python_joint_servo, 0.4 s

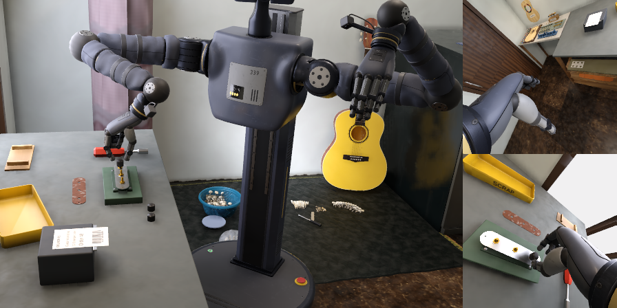R joints 99 49 -108 132 62 -105 137, 431 -240 75, 0 0 -100, 57 -82 0, 13, tips 15 27 124, 16 67 125, 6 44 73, -10 40 65, -21 40 58. L joints 18 92 30 118 97 -100 29, 374 410 346, 0 0 -100, -100 0 0, 96, tips 15 12 123, 21 -106 124, 4 -106 125, -13 -107 122, -28 -104 102. Torso joints 588. Camera 1607 669 740, -83 -39 -40, -45 89 6
right.servo_j([1.721, 0.854, -1.882, 2.302, 1.077, -1.835, 2.387])
right.gripper.move(0.013)
right.move_thumb(0.015, 0.027, 0.124)
right.move_index(0.016, 0.067, 0.125)
right.move_middle(0.006, 0.044, 0.073)
right.move_ring(-0.010, 0.040, 0.065)
right.move_little(-0.021, 0.040, 0.058)
left.servo_j([0.320, 1.597, 0.527, 2.052, 1.688, -1.738, 0.502])
left.gripper.move(0.096)
left.move_thumb(0.015, 0.012, 0.123)
left.move_index(0.021, -0.106, 0.124)
left.move_middle(0.004, -0.106, 0.125)
left.move_ring(-0.013, -0.107, 0.122)
left.move_little(-0.028, -0.104, 0.102)
torso.move(0.588)

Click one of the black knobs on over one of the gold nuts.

right.servo_j([1.697, 0.850, -1.895, 2.297, 1.048, -1.825, 2.397])
right.gripper.move(0.014)
right.move_thumb(0.015, 0.025, 0.124)
right.move_index(0.015, 0.068, 0.125)
right.move_ring(-0.010, 0.040, 0.066)
right.move_little(-0.021, 0.039, 0.059)
left.servo_j([0.320, 1.594, 0.527, 2.053, 1.686, -1.739, 0.502])
